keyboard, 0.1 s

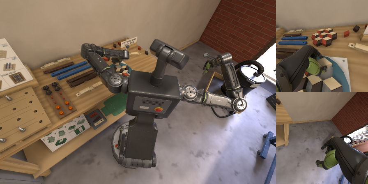R 614 610 740, -1 100 0, 33 0 94, 29, tips 15 16 124, 15 77 126, 7 43 74, -10 40 66, -22 39 59. L -89 815 977, 11 93 36, 95 0 -31, 17, tips 15 -25 124, 15 -69 125, 6 -45 63, -10 -43 56, -22 -42 51. Base. Camera 889, 11 79 61, 99 -14 0

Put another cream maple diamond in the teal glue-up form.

R> x1 L> x15
